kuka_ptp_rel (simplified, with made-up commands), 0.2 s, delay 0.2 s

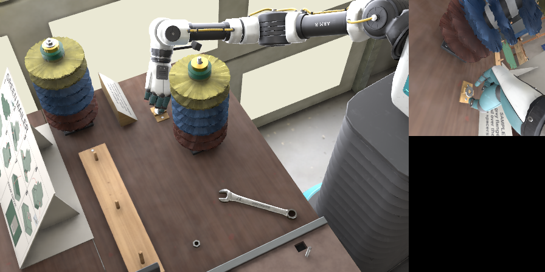R joints 33 52 67 82 -83 -86, 507 -526 43, 24 -9 -97, 42 91 2, 20, tips 15 22 124, 15 71 125, 7 43 75, -10 40 66, -21 39 60. Torso joints 271. Base. Camera 942 383 1242, -32 -49 -81, -83 55 0

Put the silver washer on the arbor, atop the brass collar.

PTP_REL {A1 0.15, A2 -0.90, A3 -1.54, A4 -0.69, A5 0.52, A6 -1.40}
GRIP(20.2)
